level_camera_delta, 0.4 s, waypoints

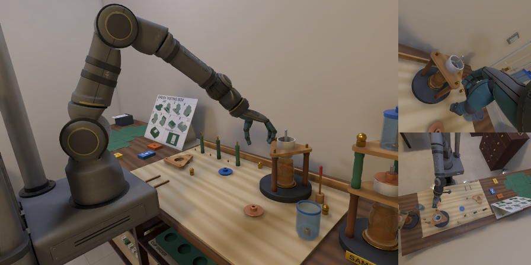R 169 270 736, 7 100 2, 100 -7 -6, 48, tips 13 9 104, 18 69 105, 3 70 105. Base. Camera 492, -2 30 95, 100 8 0

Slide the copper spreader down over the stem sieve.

R458645414499529508501t500500500i500500500m500500500 B500500500
